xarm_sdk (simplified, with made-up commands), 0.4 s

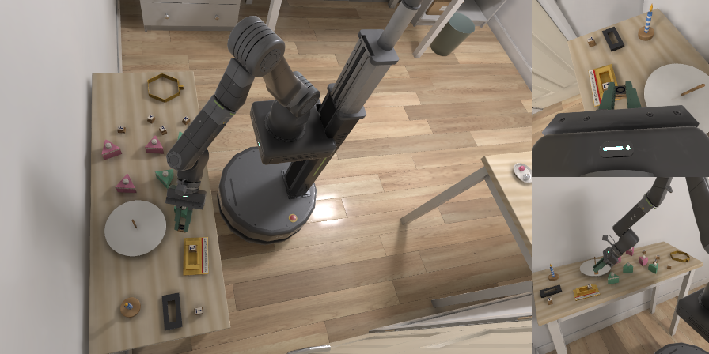R 504 364 106, 25 71 -66, 94 -35 -1, 18. Base. Camera 513 705 1145, -26 -40 -88, -96 22 18
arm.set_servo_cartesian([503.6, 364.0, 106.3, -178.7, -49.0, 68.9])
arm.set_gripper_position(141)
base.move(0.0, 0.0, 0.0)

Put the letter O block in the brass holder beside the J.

arm.set_servo_cartesian([483.5, 427.0, 81.4, -179.5, -51.2, 80.7])
arm.set_gripper_position(0)
base.move(-0.1, 0.1, 0.0)
